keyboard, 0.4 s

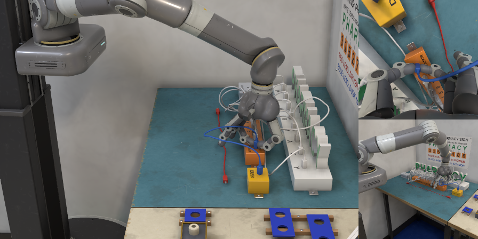R 198 812 1479, -6 100 2, -83 -7 55, 6, tips 0 -17 157, 30 95 176, 0 12 159, -30 95 176. Base. Camera 1660, -1 44 90, 100 3 0

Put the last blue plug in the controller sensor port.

> z11 thumb 0 -22 11 index 0 25 -15 middle 0 35 18 ring 0 24 -16
